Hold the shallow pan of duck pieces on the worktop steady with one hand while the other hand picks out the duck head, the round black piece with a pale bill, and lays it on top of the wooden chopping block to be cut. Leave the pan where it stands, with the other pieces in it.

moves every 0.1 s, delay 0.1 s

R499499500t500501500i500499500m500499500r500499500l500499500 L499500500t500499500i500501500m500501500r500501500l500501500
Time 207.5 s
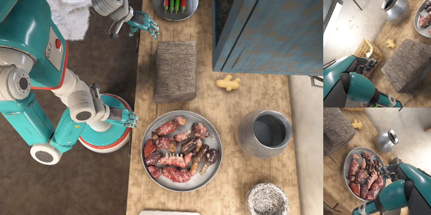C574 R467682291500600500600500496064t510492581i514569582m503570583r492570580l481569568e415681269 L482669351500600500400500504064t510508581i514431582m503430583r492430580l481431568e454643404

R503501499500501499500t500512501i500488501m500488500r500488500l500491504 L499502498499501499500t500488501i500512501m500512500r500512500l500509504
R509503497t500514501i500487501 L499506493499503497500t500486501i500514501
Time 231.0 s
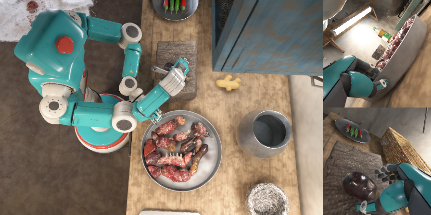C574 R507708343482595526560489579054t510499582i514563583m503563583r492563581l482562571e464704297 L489732299545577454449564557004t510476582i515461584m502464584r491461580l481460573e463717380

R491475497 L498496501t500510500i500490498m500491499r500491500l500494500
R485472495e502484492 L498491501t500505500i499490497m501493499r500495500l500495499
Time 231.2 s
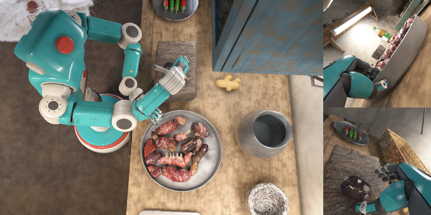C574 R507704342482595526560490579055t510499582i514563583m503563583r492563581l482562571e465701297 L489732299545577454449564557008t510478582i515459585m502461583r491458580l482458573e463717380

R480472493e500484484 L498483501i499494497m501496499r500499500
R478473491e499484482 L497476502i499501499l500499500
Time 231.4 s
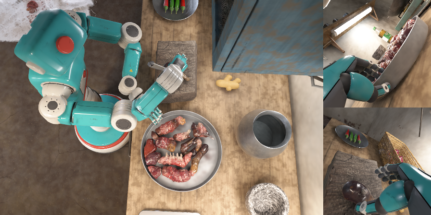C574 R504698342482595526560489579055t510499582i514563583m503563583r492563581l482562571e465698295 L489730300545577454449564557019t510483582i515453583m502456583r491453580l482454572e463716380

R482479493e498486485 L494471506i500504500
R487487496 L492470509r500501501l500501500
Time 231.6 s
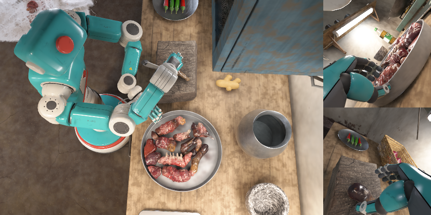C574 R500692340482595526560489579055t510499582i514563583m503563583r492563581l482562571e464695291 L489725300545577454449564557020t510483582i514451582m503455582r491454580l482453572e464713380

R493494498 L492475508
L493483506
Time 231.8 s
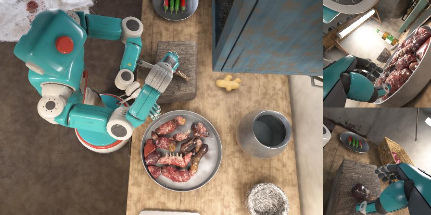C574 R497689339482595526560489579055t510499582i514563583m503563583r492563581l482562571e464693289 L487719302545577454449564557018t510483582i514454582m503455582r491455580l482453572e465709382

L496491503
hold
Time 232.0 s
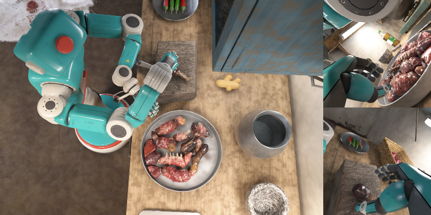C574 R497689338482595526560489579055t510499582i514563583m503563583r492563581l482562571e464693288 L486715303545577454449564557018t510483582i514455582m503455582r491455581l482454572e466707382

hold
R498499501
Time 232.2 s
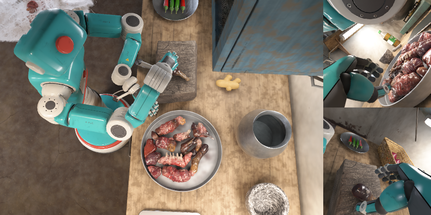C574 R497689338482595526560489579055t510499582i514563583m503563583r492563581l482562571e464693289 L486714303545577454449564557018t510483582i514455582m503455582r491455581l482454572e466706383

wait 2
R499500499
L498500500
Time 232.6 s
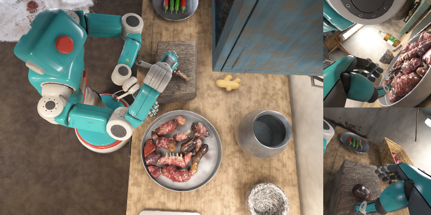C574 R497689338482595526560489579055t510499582i514563583m503563583r492563581l482562571e464692289 L486714303545577454449564557018t510483582i514455582m503455582r491455581l482454572e466707382

hold
hold
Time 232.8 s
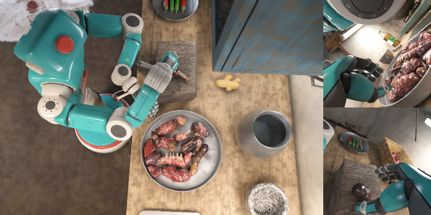C574 R497689338482595526560489579055t510499582i514563583m503563583r492563581l482562571e464692289 L486715303545577454449564557018t510483582i514455582m503455582r491455581l482454572e466707382

hold
hold
